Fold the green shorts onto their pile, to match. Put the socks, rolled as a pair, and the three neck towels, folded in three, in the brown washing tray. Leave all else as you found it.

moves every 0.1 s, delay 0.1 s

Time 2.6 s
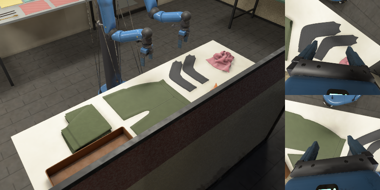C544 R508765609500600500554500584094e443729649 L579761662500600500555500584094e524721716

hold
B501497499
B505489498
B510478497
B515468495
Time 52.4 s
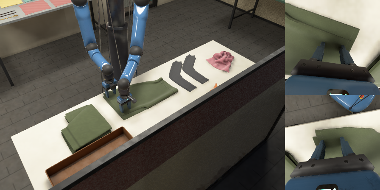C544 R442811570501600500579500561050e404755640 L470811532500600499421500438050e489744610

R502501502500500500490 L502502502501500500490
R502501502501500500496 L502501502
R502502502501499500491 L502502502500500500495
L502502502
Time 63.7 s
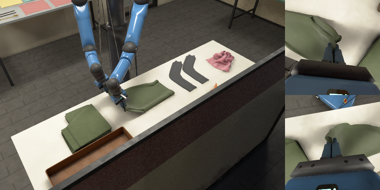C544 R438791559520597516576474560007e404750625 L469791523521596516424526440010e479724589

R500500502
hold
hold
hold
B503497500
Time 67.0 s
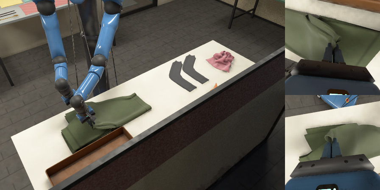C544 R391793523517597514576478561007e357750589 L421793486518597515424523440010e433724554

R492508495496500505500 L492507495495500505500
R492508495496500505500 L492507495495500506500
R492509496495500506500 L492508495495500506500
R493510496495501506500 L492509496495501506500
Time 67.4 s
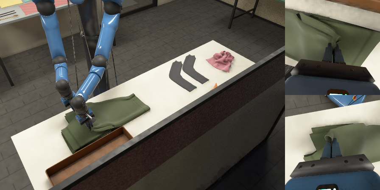C544 R388796520510599508578487562007e357750590 L418796484510599508422513438010e434726555

R494511497496501505500 L494510497496501505500
R495511498496500504500 L495510497496500505500
R496509498497500504500 L495509497496500505500
R496506498497500505507 L495506498497500504514
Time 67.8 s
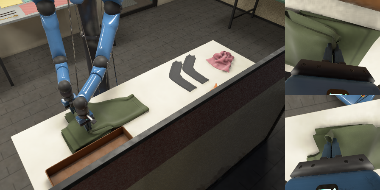C544 R385801519503600502578496562007e357751593 L415801482503600502421503438010e435729557

R496503498496500505500 L495503497497500504504
R495501498496500505519 L495501496496500505515
R495500497496500504500 L495500496496500505500
R496500497497500504510 L496500497496500504521
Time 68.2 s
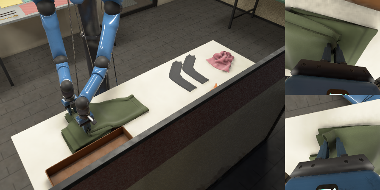C544 R383802518496600497579505562026e358752594 L413802481496600497421495438015e436731559

R496499497497500504500 L496499497496500504500
R496499497497500504509 L496499497497500504529
R496499496497500504500 L497498497498500504500
R497499497498500503505 L497498497498500503511
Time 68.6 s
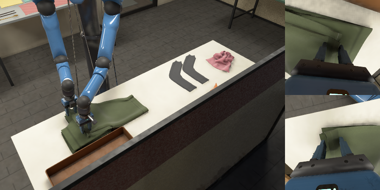C544 R381802517490599492578513561045e358752595 L411801480490599492422487439044e437734561

R497499497498500503500 L498498498498500503500
R497499498498500503500 L498499499498500502500
L499499499
hold
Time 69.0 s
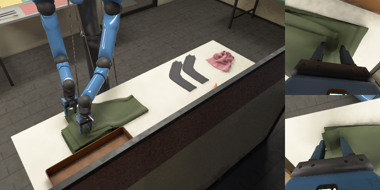C544 R380801516486598490577517561050e358752595 L411801479487599489423483439050e438735562

hold
hold
R500500499
hold
R497501498 L497500498499500501500
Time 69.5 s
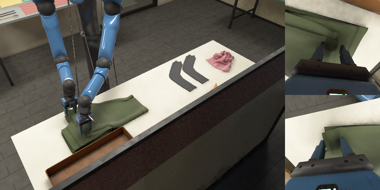C544 R380801516486598490577517561050e358752595 L411800479487599489423483439050e438735562

R494502495499500501500 L494500496499500502500
R490502492 L490499493498500503500
R487502490498500502500 L488499491498500504500
R484503487 L486499488498500504500
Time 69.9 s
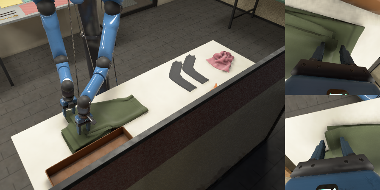C544 R378801513486598489577518561050e358752594 L408800477483598487423479440050e438734561

R482504486 L483499487497500503500
R481504486499500501500 L483500487498500502500
R482504486499500501509 L484500487499500502509
R488497487501500500500 L489494488501500499500
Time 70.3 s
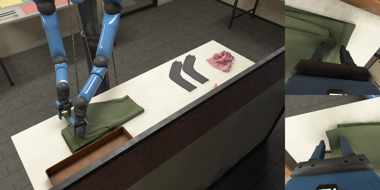C544 R371801508485598487577519561050e357751592 L401800472479597484424474440050e435729557

R497486489503500498511 L497487491504500495511
R506481490503500496500 L503485494505500493500
R512484494503500496513 L508488498504500494500
R515488498502500497500 L511490502503500495500
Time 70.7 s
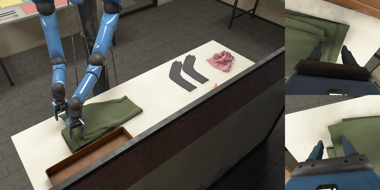C544 R371796503490599492578513562062e356748586 L400795468486599490423483439061e431718549

R518491501502500497500 L514492505503500496500
R520493503502500497500 L516494506503500496500
R521494504502500497500 L518496507503500496503
R522495505502500497500 L518496509503500497500
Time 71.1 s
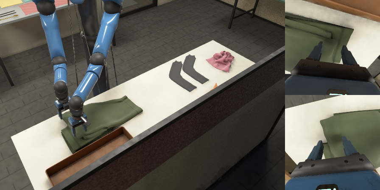C544 R379792504494600495578508562062e359746582 L406792470493600494422490439061e432718549

R523496507502500497503 L519497511503500497504
R524497508502500498500 L520498512503500497500
R523498509502500498500 L519498512502500497505
R521499508502500498500 L518499511502500498500
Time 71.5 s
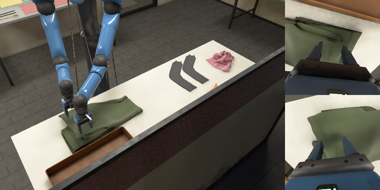C544 R389791507497600498578503562063e362745582 L415791475497600498421496438061e436724553

R519500508501500498500 L516500510502500498500
R512500505 L511500507
R505500503501500499500
hold
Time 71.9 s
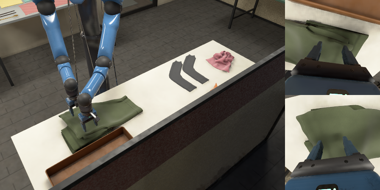C544 R396791510500600499578501562065e365745582 L421791478499600500421499438066e439729556

hold
hold
hold
hold
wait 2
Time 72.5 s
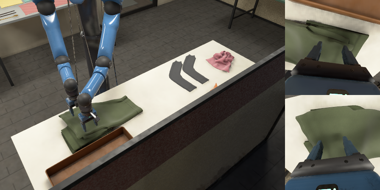C544 R396791510500600500578500562065e365745582 L421791478499600500421499438066e439729556

R500499499
hold
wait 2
B499502499
B496507497
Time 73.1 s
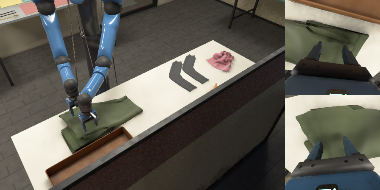C544 R396791509500600500578500562065e365745582 L421791478499600500421499438066e439729556

B492514494
L502499502500500500500 B487521492
B483528490
B481533488
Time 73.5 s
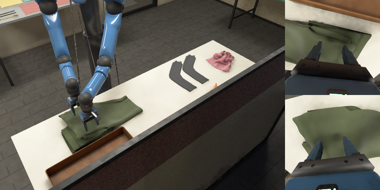C544 R399791512501600500579499561065e369745585 L423791481500600500420500440066e443729559

B479538485
B476541484
L500500499 B475543483
B474545482
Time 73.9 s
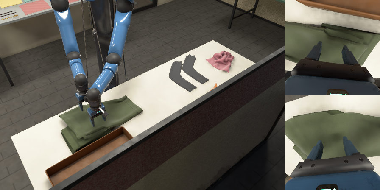C544 R411791521500600500582500557065e384745595 L433791489499600500418500443066e456729566

B474545482
B475544483
B476542484
B478539485
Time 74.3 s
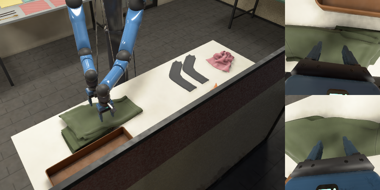C544 R424790531500600500585500553065e401745607 L445790498499600500415499447066e472729573

B480533487
B483528489
B487522491
B491516494
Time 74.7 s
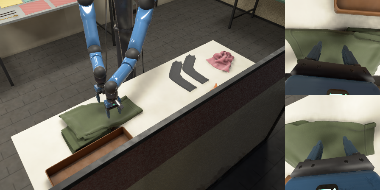C544 R436790539500600500587500549065e415745615 L455791504499600500413499451066e485729578

B495509497
hold
hold
hold
